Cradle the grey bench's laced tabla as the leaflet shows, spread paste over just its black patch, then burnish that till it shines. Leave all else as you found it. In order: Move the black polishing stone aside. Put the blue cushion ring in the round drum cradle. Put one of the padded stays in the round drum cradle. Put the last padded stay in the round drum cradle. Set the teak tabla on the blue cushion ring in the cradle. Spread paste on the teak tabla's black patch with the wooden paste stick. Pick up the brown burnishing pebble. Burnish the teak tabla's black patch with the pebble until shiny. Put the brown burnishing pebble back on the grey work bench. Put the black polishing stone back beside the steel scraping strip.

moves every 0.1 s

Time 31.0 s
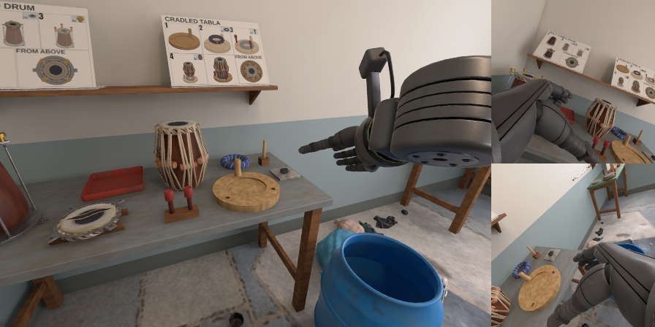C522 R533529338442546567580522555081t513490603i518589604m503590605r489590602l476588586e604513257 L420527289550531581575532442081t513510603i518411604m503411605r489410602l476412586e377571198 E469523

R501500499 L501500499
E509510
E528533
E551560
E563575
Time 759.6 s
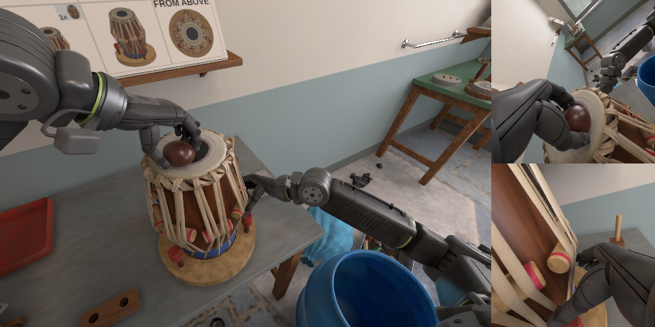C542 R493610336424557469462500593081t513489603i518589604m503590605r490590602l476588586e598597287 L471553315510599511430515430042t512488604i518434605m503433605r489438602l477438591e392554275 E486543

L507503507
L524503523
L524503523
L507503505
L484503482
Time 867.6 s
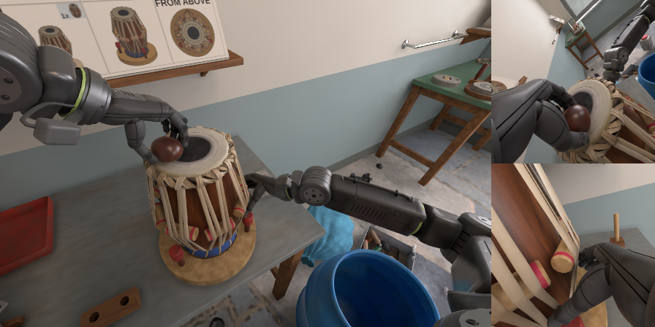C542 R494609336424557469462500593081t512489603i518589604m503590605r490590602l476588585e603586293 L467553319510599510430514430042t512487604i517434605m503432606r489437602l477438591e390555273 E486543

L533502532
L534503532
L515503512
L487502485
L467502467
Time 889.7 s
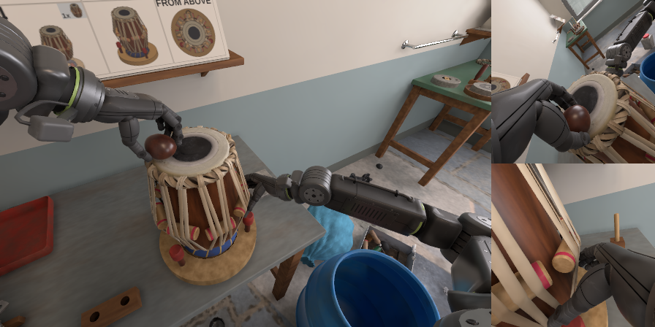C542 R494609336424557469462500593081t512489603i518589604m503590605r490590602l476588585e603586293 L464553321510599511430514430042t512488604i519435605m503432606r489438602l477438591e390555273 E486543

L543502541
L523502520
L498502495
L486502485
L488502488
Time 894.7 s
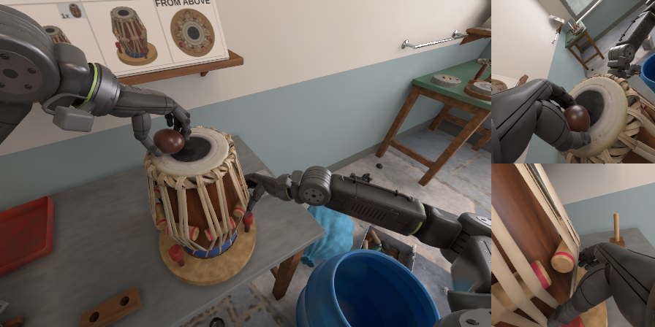C542 R494609336424557469462500593081t512489603i518589604m503590605r490590602l476588585e603586293 L468554326510599509430514430041t513488604i517435605m504433605r490438602l477438591e393556277 E486543

L531502529
L505501503
L477499476t500472490i500518496m500514497r500507498l500502500
L457499457t501488496i500510498m500509499r500504499
L455500455i500509498m500508499
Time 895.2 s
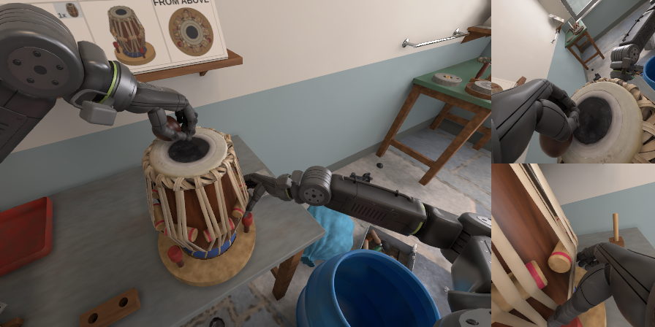C542 R494609336424557469462500593081t512489603i518589604m503590605r490590602l476588585e602586292 L468554326510599509430514430000t514457596i517451602m504448603r490444601l476440591e393556276 E486543

L481502481t502493498i500510497m500505499r500501500l501502500
L514501513t502491496i500511496m500505499r500501500
L503499502500500500500t498513507i501498502m499499503r499502501l500505500
Lt498512507i501499502m499499503
Lt499510507i500500502m499500503r500503501l500505500
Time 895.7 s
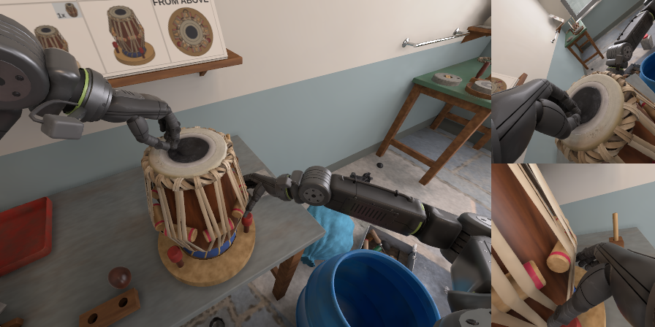C542 R494609336424557469462500592081t512489603i518589604m503590605r490590602l476588585e602586292 L463555321510599510430514430000t513463602i518451605m503452605r489446602l477444592e388557271 E486543

Lt500503503i500503501m500504501r500504501l500505500
L499500498t500498501i500505500m500505500r500504500l500505500
Lt500496500i500506500m500506500r500505500l500505500
Lt500496498i500505499m500502499r500507500l500506500
Lt502484493i499509496m501505497r500507500l500506500
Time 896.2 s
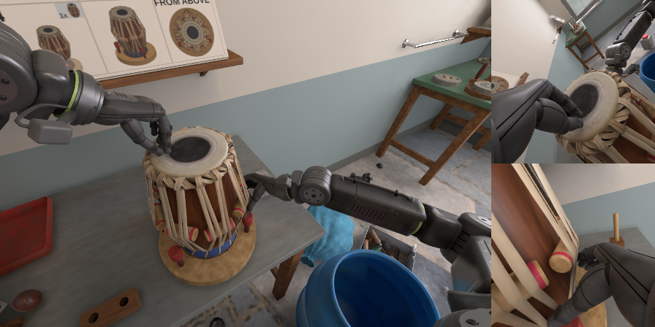C542 R494609336424557469462500593081t512489603i518589604m503590605r490590602l476588585e602586292 L463555321510599510430514430000t513465605i518455606m503457606r489453602l476451592e388557270 E486543

Lt504472486i499515493m501508496
Lt503476489i499513494m501507497
Lt502487495i500508497m500504499
Lt501498499i503504499m500501500
Lt500501500i500503499m499500500
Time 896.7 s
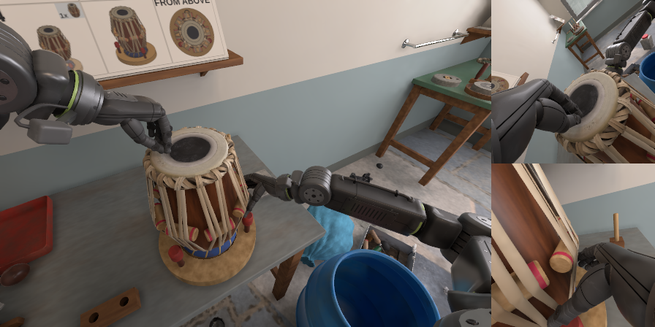C542 R494609336424557469462500593081t512489603i518589604m503590605r490590602l476588585e603586293 L463555321510599510430514430000t512460603i518455606m504458605r489458602l476456592e388557271 E486543

hold
Lt500499499
Li500502499
hold
Lm500501499
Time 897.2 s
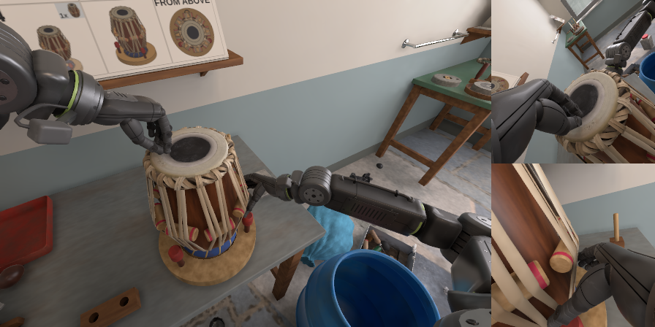C542 R494609336424557469462500593081t512489603i518589604m503590605r490590602l476588585e603586293 L463555321510599510430514430000t512463603i518455606m503458605r489458602l476456592e388557271 E486543

hold
hold
Lm501501500
hold
Li500503499
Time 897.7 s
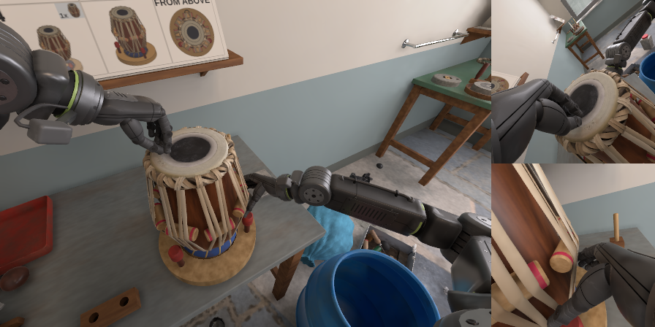C542 R494609336424557469462500593081t512489603i518589604m503590605r490590602l476588585e603586293 L463555321510599510430514430000t512463603i518455605m503458605r489458602l476456592e388557271 E486543

hold
hold
hold
hold
Li499502499
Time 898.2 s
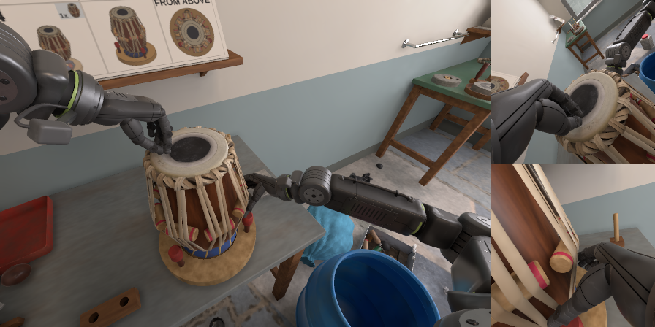C542 R494609336424557469462500593081t512489603i518589604m503590605r490590602l476588585e603586293 L463555321510599510430514430000t512463603i519455605m504458605r489458602l476456592e388557271 E486543

Lt500497499
hold
Li499503500
hold
hold
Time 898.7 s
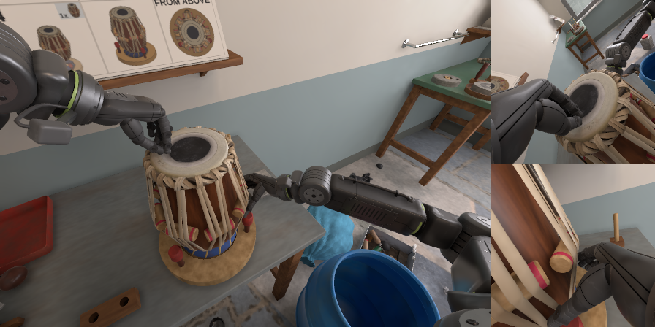C542 R494609336424557469462500593081t512489603i518589604m503590605r490590602l476588585e603586293 L463555321510599510430514430000t512463603i518455606m504458605r489458602l476456592e388557271 E486543

hold
hold
hold
hold
hold
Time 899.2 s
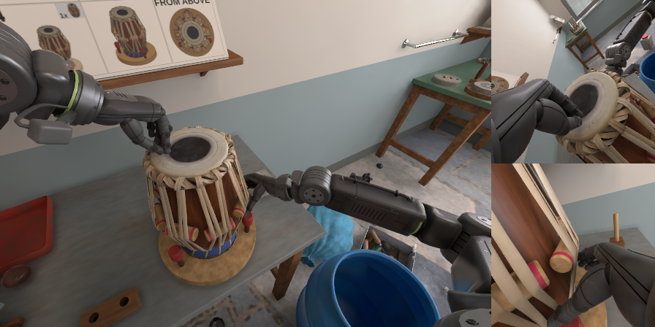C542 R494609336424557469462500593081t512489603i518589604m503590605r490590602l476588585e603586293 L463555321510599510430514430000t512463603i518455606m504458605r489458602l476456592e388557271 E486543

hold
hold
hold
hold
hold
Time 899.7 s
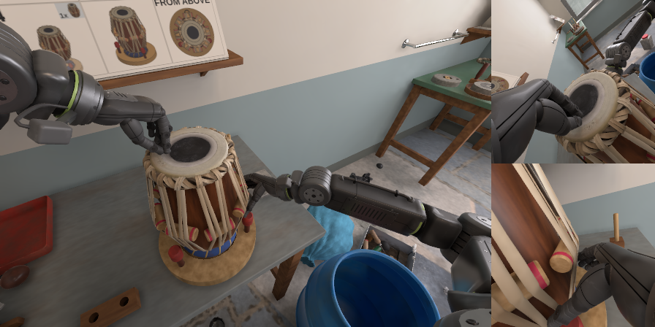C542 R494609336424557469462500593081t512489603i518589604m503590605r490590602l476588585e603586293 L463555321510599510430514430000t512463603i518455606m504458605r489458602l476456592e388557271 E486543

hold
hold
hold
hold
hold
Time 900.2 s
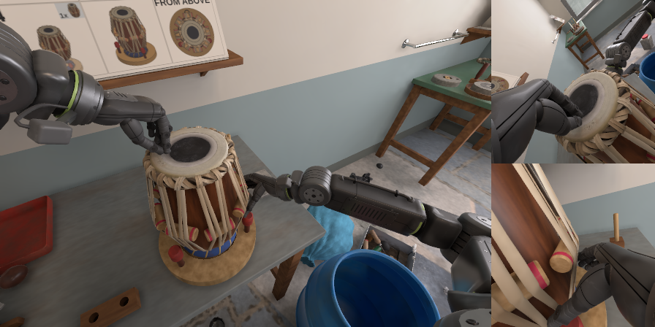C542 R494609336424557469462500593081t512489603i518589604m503590605r490590602l476588585e603586293 L463555321510599510430514430000t512463603i518455606m504458605r489458602l476456592e388557271 E486543

hold
hold
hold
hold
hold
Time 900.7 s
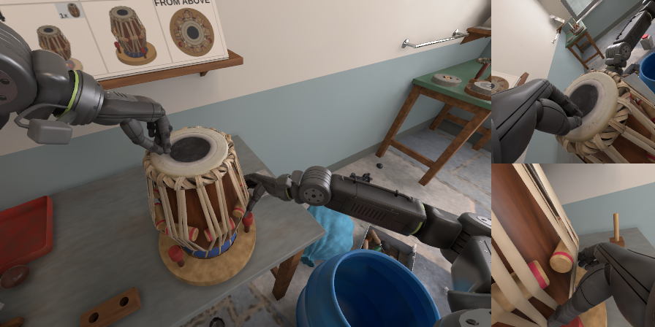C542 R494609336424557469462500593081t512489603i518589604m503590605r490590602l476588585e603586293 L463555321510599510430514430000t512463603i518455606m504458605r489458602l476456592e388557271 E486543

hold
hold
hold
hold
hold
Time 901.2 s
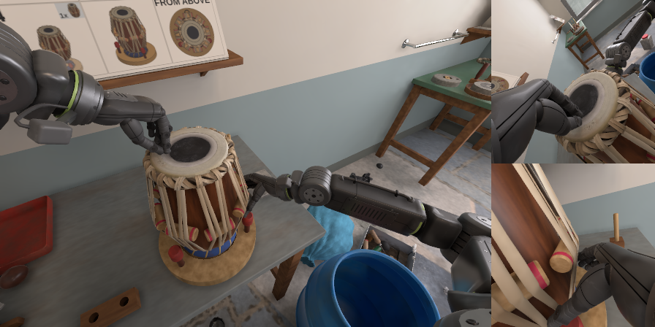C542 R494609336424557469462500593081t512489603i518589604m503590605r490590602l476588585e603586293 L463555321510599510430514430000t512463603i518455606m504458605r489458602l476456592e388557271 E486543

L500491499e498490499
Re499502500 L499482499t500499500i500501499m500500499r500499500e497478497
L491475497t500506501i500495500m500494500r500494500l500494500e492471490
L480475494500501500500t500516501i500487500m500489501r500488500l500487500e486470480
L463483490t500522501i501482500m500480501r500480500l500483501e477475464
